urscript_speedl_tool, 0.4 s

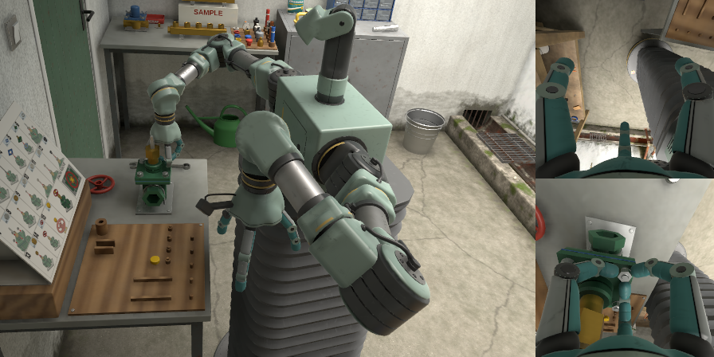R -250 858 1276, 0 100 0, 98 0 -21, 20, tips 0 -18 132, 16 9 133, -16 9 132. L 25 601 627, 0 100 0, -73 0 68, 142, tips 0 82 147, 71 -41 147, -71 -41 147. Base. Camera 967, 5 57 82, 100 -9 0

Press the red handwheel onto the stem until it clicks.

speedl(in_tool([0.036, 0.017, -0.125, 0.02, 0.01, -0.11]), a=5) # right
rq_move(216) # right
set_thumb([0.000, -0.003, 0.000]) # right
set_index([0.004, 0.001, 0.000]) # right
set_middle([-0.002, 0.000, 0.000]) # right
speedl(in_tool([0.000, 0.000, 0.000, 0.00, 0.00, 0.00]), a=5) # left
rq_move(0) # left
set_thumb([0.000, 0.000, 0.000]) # left
set_index([0.000, 0.000, 0.000]) # left
set_middle([0.000, 0.000, 0.000]) # left
set_base([0.000, 0.000, 0.000])
